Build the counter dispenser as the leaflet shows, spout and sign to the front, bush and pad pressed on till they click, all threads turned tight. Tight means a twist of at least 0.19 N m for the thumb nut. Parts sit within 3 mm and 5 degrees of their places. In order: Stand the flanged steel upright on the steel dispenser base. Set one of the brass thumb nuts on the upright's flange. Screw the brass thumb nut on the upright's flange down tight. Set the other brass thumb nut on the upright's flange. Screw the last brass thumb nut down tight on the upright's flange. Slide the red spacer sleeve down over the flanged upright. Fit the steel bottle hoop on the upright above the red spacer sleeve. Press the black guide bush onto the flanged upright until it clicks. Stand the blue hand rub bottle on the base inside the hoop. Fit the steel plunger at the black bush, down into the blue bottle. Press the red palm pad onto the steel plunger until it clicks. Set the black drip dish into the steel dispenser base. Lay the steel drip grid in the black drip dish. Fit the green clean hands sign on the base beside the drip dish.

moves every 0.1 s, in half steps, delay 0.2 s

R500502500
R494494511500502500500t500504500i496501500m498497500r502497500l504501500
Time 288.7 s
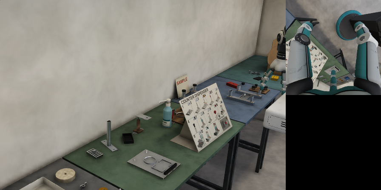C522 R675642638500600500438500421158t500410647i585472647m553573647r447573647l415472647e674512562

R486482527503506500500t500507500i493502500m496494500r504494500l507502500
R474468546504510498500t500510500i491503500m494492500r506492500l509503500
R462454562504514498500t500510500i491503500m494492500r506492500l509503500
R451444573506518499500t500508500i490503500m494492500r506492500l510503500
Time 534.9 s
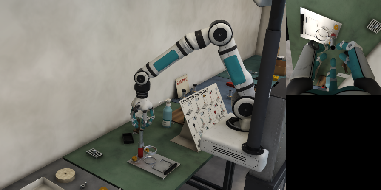C522 R503688612501600500468500595038t500473646i526491647m516522647r484522646l474491646e584568597

B512467500
B516454500
B519447500
B519446500
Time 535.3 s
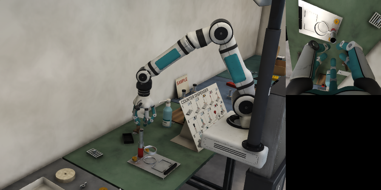C522 R506688622501600500468500595038t500473646i526491647m516522647r484522646l474491646e587568604

B518450499
B514458499
B510469500
B505484500
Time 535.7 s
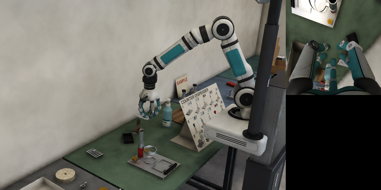C522 R513688645501600500468500595038t500473646i526491647m516522647r484522646l474491646e594568627

hold
hold
hold
hold
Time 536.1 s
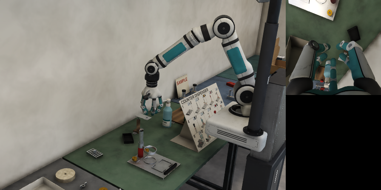C522 R515688651501600500468500595038t500473646i526491647m516522647r484522646l474491646e597568635

hold
hold
R503500503499500502500i499501500m499499500r500501501
R512494517497500513500i498501499m499498499r501500500
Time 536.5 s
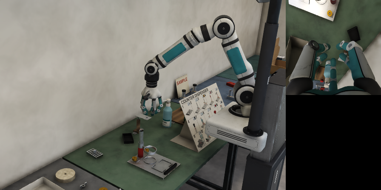C522 R515688651501600500468500595038t500473646i526491647m516522647r484522646l474491646e597568635

R522488536495500525500t500505498i491503496m495492496r505494497l507503497
R538480564494500536500t500501500i499500500m500499500r501499500l501500500
R549476586493502543500t500502500i496501499m498497499r502497499l503501499
R557476598497506544500t500507497i490503495m494492495r506491495l510503495
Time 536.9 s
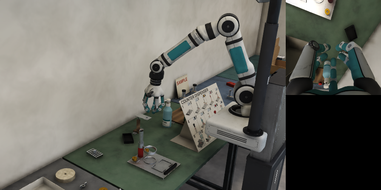C522 R518686656489599497468499595031t500475645i521493645m513518645r486519645l477493645e602565636

R557480601501512540500t500499501i503499501m502503501r499501501l498500501
R558486604504514537500
R558490606506516531500
R559496608508518525500
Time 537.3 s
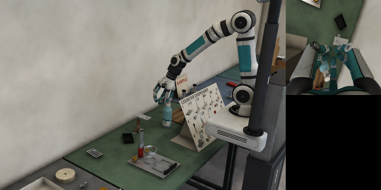C522 R528681677458591497476492597026t500477645i519494644m512516644r488516644l480494644e620561636

R559502608509520520500
R559510608510522516500
R558514609510522510500
R557520608509520502500
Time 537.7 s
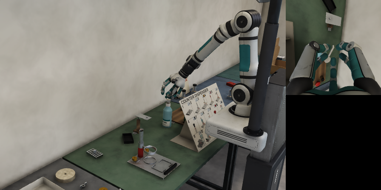C522 R541680700443581509492484598035t500474647i524492646m515520646r486520646l476492646e625560637

R555526607505520497500
R554534605503520490500
R552538604501518486500
R552544601496516479500
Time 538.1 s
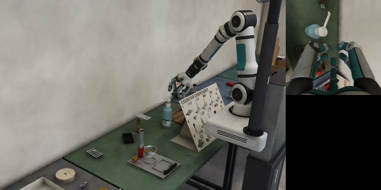C522 R553685724444580521507479598035t500474647i524492646m515521646r486520646l476492646e623562646

R549550599491514472500
R542552588488510470500
R535550575487506469500
R533550568485504467500
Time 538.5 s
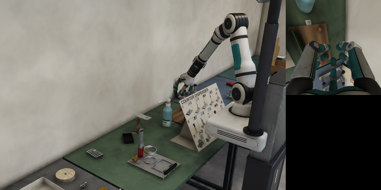C522 R564695745460589522514482597035t500474647i524492646m515521646r486520646l476492646e619567662

R529554565481502464500
R528556561477500461500
R522546543479500465500
R514532524485500475500
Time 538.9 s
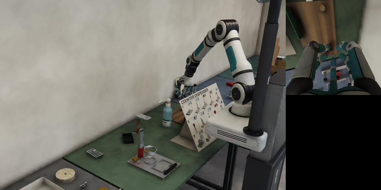C522 R572706760484598510513492599035t500474647i524492646m515521647r486520646l476492646e613578678

R505526509493500487500
R502526501497500495500
R501518498
hold
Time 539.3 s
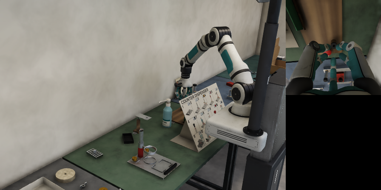C522 R575713765500600500512500599035t500474647i524492646m515521647r486520646l476492646e607589689

hold
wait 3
R500500497
R498500496
hold
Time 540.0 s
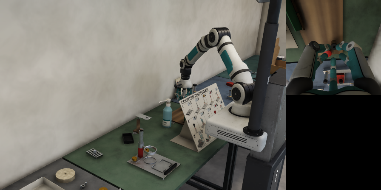C522 R575715765500600500512500599035t500474647i524492646m515521647r486520646l476492646e607591690

hold
hold
R500516503
R501532506
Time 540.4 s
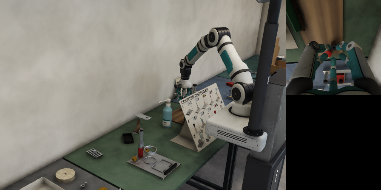C522 R574715764500600500512500599035t500474647i524492646m515521647r486520646l476492646e607591690

R502544507
R503544503
R503538500
R500528500502500501500
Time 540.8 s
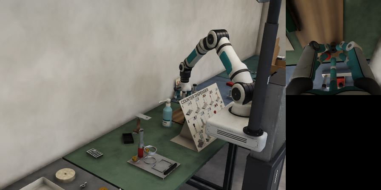C522 R574721765500600500512500599035t500474647i524492646m515521647r486520646l476492646e606594693

R501518498
R501506498
hold
hold
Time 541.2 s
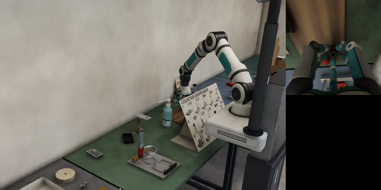C522 R574727766500600500512500599035t500474647i524492646m515521647r486520646l476492646e605597695

Rt500502500i499501500m499499500r501499500l501500500
Rt500505500i496502500m497496500r503496500l504501500
Rt500505500
Rt500505500i495501500m497496500r503496500l504501500
Rt500505500i495501500m497496500r503496500l504501500
Rt500505500i495501500m497496500r503496500l504501500
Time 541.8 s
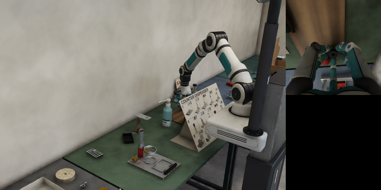C522 R574727765500600500512500599028t500478647i522493647m513518647r487518647l478493646e605597695

Rt500500499i495502500m497496500r500499500l504501500
Rt500502499i498501499m499499499r502497499l501500500
Rt500508496i490503494m494492494r507490494l509503495
Rt500515493i483506489m490486490r512484489l517506490
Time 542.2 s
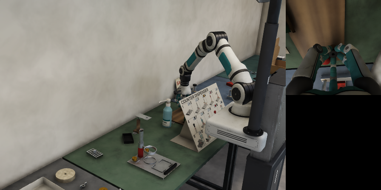C522 R574726766500600500512500599022t500481647i518494648m511515647r489516648l481494647e605597695

Rt500518490i478507485m487482486r515480484l522507486
hold
Rt500516491i479507487l521505487
hold
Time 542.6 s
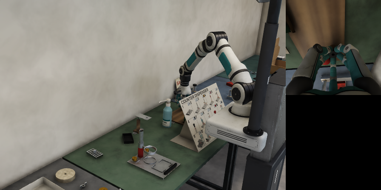C522 R575727765500600500512500599019t500483646i517495646m510514646r489515647l483495646e605597695

Rr515481486
R500496500
R500474500
R500450497
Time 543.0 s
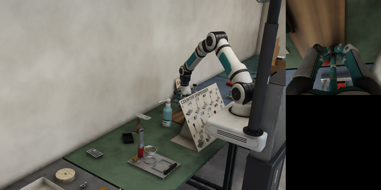C522 R574727765500600500512500599019t500483646i517494646m510513646r489514647l483495646e605597695

R497432482
R493426461
R485422433r515481485l521504487
R478424410
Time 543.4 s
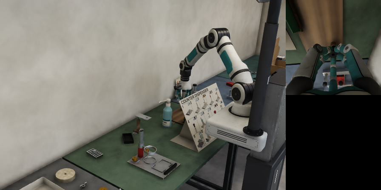C522 R574715763500600500512500599019t500483646i517494646m510513646r489514647l483495646e606592691

R472432395500494500500
R469440389500488500500
R464446386500482500500
R461452383502478501500
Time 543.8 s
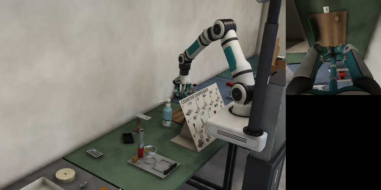C522 R569700744499600501509499600019t500483646i517494646m510513646r489514647l483495646e608577675

R459458382502476501500
R458462381502474501500
R455466381502472501500i479508487m486484487l521503487
R454470383502470501500
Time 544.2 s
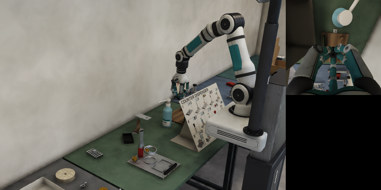C522 R560689719499600503493497600019t500483646i517494646m510513646r489514647l483495646e612567656

R451474383502470501500
R449478382502468501500
R447482382502468501500
R444484382502468501500
